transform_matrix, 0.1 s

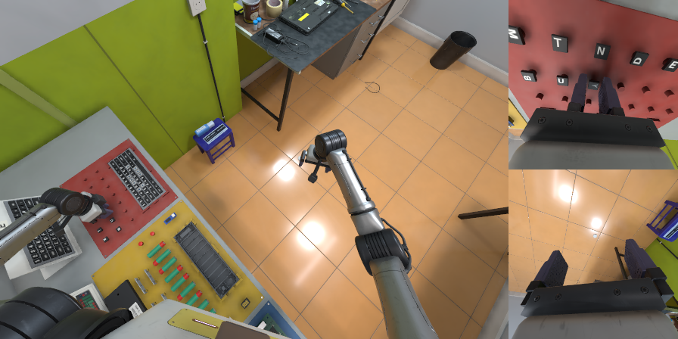R 565 -139 58, 0 0 -100, 0 100 0, 94. L 185 599 22, 0 0 -100, 52 86 0, 23. Camera 214 14 773, 35 9 -93, 26 -97 0
right matrix: -1.000 0.000 0.001 0.565 0.000 1.000 0.000 -0.139 -0.001 0.000 -1.000 0.058; gripper: 0.094
left matrix: -0.857 0.515 -0.002 0.185 0.515 0.857 -0.001 0.599 0.001 -0.002 -1.000 0.022; gripper: 0.023

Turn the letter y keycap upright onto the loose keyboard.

right matrix: -1.000 -0.001 0.000 0.565 -0.001 1.000 0.000 -0.139 0.000 0.000 -1.000 0.058
left matrix: -0.857 0.515 -0.002 0.185 0.515 0.857 -0.001 0.599 0.002 -0.002 -1.000 0.022; gripper: 0.010
